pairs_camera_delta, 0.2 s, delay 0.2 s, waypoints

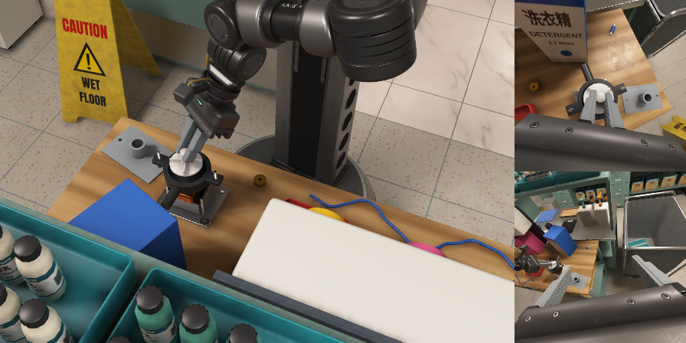R -448 -439 1034, -10 99 -3, -99 -10 9, 110. L -126 -36 1077, -45 75 49, -54 -66 52, 15. Camera 972, -1 -61 -79

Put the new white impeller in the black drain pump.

R: position x=-1 y=+0 z=+1 rotation rx=+0.0 ry=+0.5 rz=+0.6 | L: position x=+0 y=+2 z=+3 rotation rx=+0.0 ry=+0.0 rz=-0.1 grip=-15
